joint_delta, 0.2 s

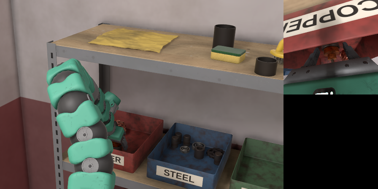R joints -38 10 -15 27 25 4 18, 503 402 1079, 53 18 -83, -33 94 0, 76. Torso joints 436. Camera -407 -547 1835, 69 62 -38, 68 -73 3

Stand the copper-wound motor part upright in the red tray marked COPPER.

R490487501503500509499500
